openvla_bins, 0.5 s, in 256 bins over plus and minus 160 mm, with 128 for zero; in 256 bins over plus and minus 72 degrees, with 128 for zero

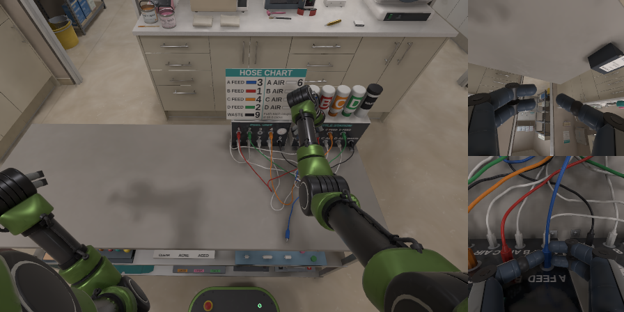R 292 -76 945, -1 53 85, -100 6 -5, 6, tips 0 -11 126, 12 12 130, -12 13 131. L -583 74 630, -32 -8 94, -91 31 -28, 27, tips 0 23 129, 12 -21 130, -12 -21 130. Base. Head 0 54. Camera 1665, 0 -58 -82

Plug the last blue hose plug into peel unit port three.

123 133 87 129 141 146 54 128 120 130 128 135 130 128 135 130 128 128 128 128 128 128 54 128 128 128 128 128 128 128 128 128 128 128 128 128 128
